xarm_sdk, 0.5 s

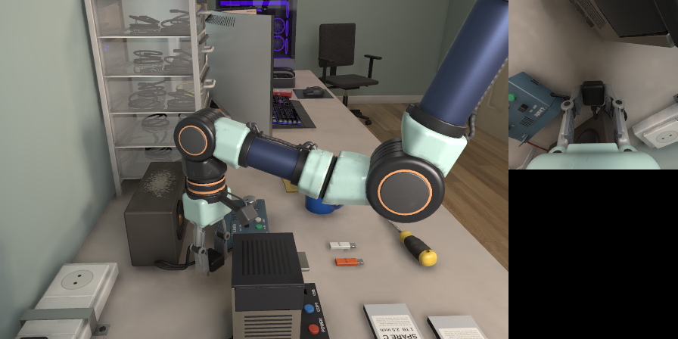R 169 359 49, -2 -1 -100, -67 74 1, 35. Base. Camera -413 362 477, 91 -13 -40, -14 -99 0
arm.set_servo_cartesian([169.1, 359.2, 48.7, 179.7, -1.5, -137.6])
arm.set_gripper_position(308)
base.move(0.0, 0.0, 0.0)

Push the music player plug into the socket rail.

arm.set_servo_cartesian([157.8, 422.3, 77.2, 161.6, 3.5, -179.5])
arm.set_gripper_position(0)
base.move(0.0, -0.2, 0.0)
